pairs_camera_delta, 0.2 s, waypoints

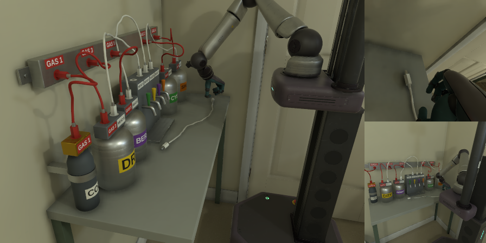R 157 -124 1379, 2 90 43, 77 -29 57, 17, tips 17 24 106, 17 69 107, 6 44 74, -10 40 66, -22 39 60. Base. Camera 508, 0 -91 -41

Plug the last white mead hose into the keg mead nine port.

position x=+1 y=-4 z=+13 rotation rx=+4.5 ry=+10.1 rz=+6.7 grip=-1 thumb thumb_x=+0 thumb_y=+0 thumb_z=+0 index index_x=+0 index_y=+0 index_z=+1 middle middle_x=+0 middle_y=+0 middle_z=+0 ring ring_x=+0 ring_y=+0 ring_z=+0 little little_x=+0 little_y=+0 little_z=+0 | base forward=+0 left=+0 turn_left=+0.0
